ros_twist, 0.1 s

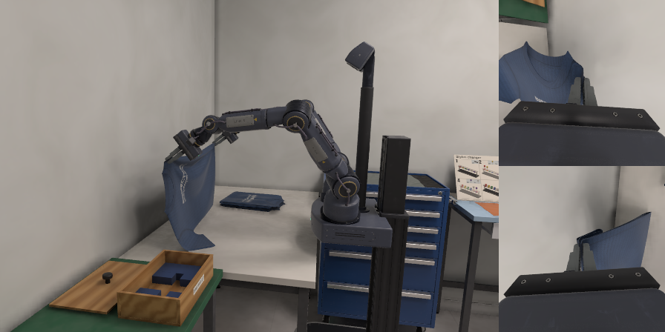R 723 -321 393, 79 0 -62, -62 0 -79, 5. L 725 312 394, 79 -1 -62, 62 0 79, 4. Base. Camera 164 1645 614, 18 -97 -17, -98 -19 2

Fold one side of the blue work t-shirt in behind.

right_twist: {linear: {x: 0.031, y: -0.002, z: 0.126}, angular: {x: 0.00, y: -0.38, z: 0.00}}
right_gripper: {position: 0.002}
left_twist: {linear: {x: 0.031, y: -0.005, z: 0.122}, angular: {x: -0.02, y: -0.36, z: 0.04}}
left_gripper: {position: 0.000}
cmd_vel: {linear: {x: 0.000, y: 0.000}, angular: {z: 0.00}}
